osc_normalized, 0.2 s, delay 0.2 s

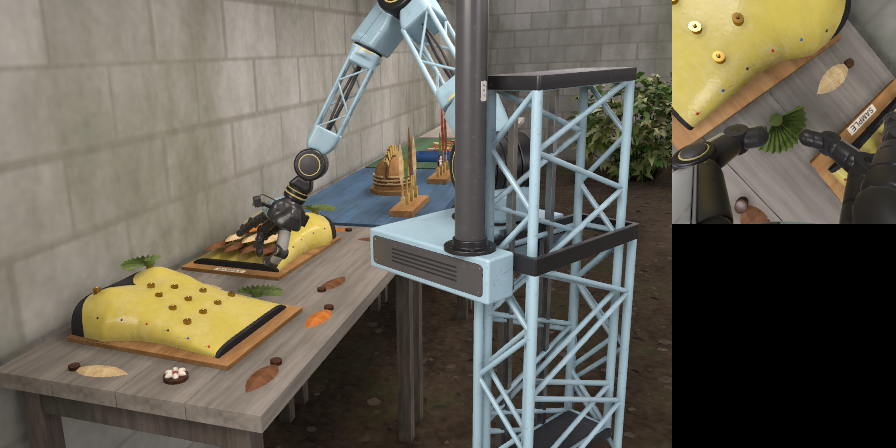R 625 219 897, 26 44 -86, 96 -23 17, 36, tips 0 -31 158, 30 125 157, 0 29 160, -30 125 157. Base. Camera -791 1042 1399, 77 -58 -25, -61 -79 -4

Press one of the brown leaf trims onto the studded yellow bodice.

[-0.098, -0.162, -0.035, 0.012, 0.002, 0.108, 0.52, 0.000, 0.000, 0.000, 0.000, 0.000, 0.000, 0.000, 0.000, 0.000, 0.000, 0.000, 0.000, 0.000, 0.000, 0.000]
